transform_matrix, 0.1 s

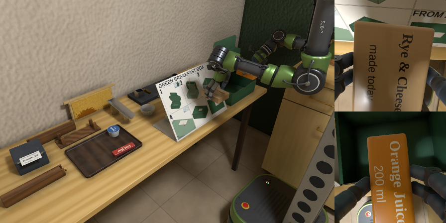R 447 -112 193, 45 0 -89, 0 -100 0, 43, tips 0 -30 145, 12 30 146, -12 30 146. L 411 229 194, 20 0 -98, 0 -100 0, 79, tips 0 48 145, 12 -48 147, -12 -48 147. Base. Camera -210 1102 794, 62 -55 -56, -67 -75 0
right matrix: 0.892 -0.004 0.452 0.447 -0.005 -1.000 0.000 -0.112 0.452 -0.002 -0.892 0.193; gripper: 0.043; thumb: 0.000 -0.030 0.145; index: 0.012 0.030 0.146; middle: -0.012 0.030 0.146
left matrix: 0.980 0.000 0.199 0.411 0.000 -1.000 0.001 0.229 0.199 -0.001 -0.980 0.194; gripper: 0.079; thumb: 0.000 0.048 0.145; index: 0.012 -0.048 0.147; middle: -0.012 -0.048 0.147
base: 0.000 0.000 0.000

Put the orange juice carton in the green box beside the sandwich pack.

right matrix: 0.892 -0.004 0.452 0.447 -0.004 -1.000 -0.003 -0.111 0.452 0.001 -0.892 0.193; gripper: 0.028; thumb: 0.000 -0.016 0.142; index: 0.012 0.017 0.143; middle: -0.012 0.018 0.143
left matrix: 0.980 0.000 0.200 0.411 0.001 -1.000 -0.002 0.230 0.200 0.002 -0.980 0.194; gripper: 0.064; thumb: 0.000 0.032 0.144; index: 0.012 -0.034 0.146; middle: -0.012 -0.034 0.146
base: 0.000 -0.013 -0.005
